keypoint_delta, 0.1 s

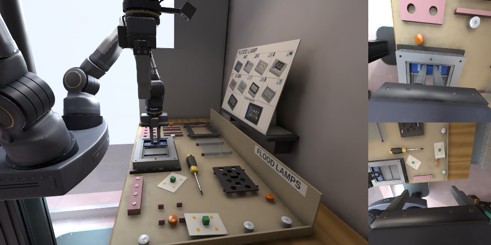R -79 49 390, 0 100 0, 15 0 -99, 110. L -119 320 744, 0 100 0, 99 0 15, 15. Base. Camera 365, 1 30 95, 100 -2 0

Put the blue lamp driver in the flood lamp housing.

R500500500 L500500500511500502489500499 B500500500
